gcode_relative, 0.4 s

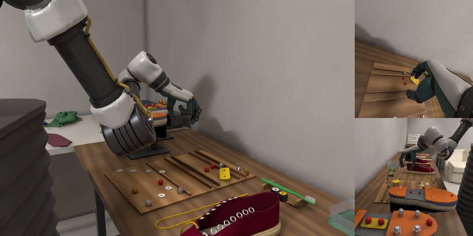R 405 -485 180, 8 -11 -99, -2 -99 11, 40, tips 15 19 124, 24 74 125, 6 74 125, -10 40 66, -21 39 59. Base. Camera -530 -368 418, 97 -10 -24, -10 -99 -1

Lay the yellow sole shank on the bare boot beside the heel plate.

G91 G1 X-46.6 Y-68.4 Z-45.4 A-2.5 B-2.1 C-6.8 S40.2
